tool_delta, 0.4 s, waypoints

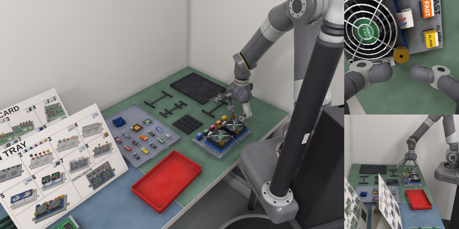R 275 815 996, 0 100 0, -47 0 88, 22, tips 0 -24 158, 30 125 156, 0 21 160, -30 125 157. Base. Camera 885, -2 63 78, 100 3 0

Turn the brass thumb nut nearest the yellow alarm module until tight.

R531520501500501500499t500501500i500499500m500500500r500500500 B500500500
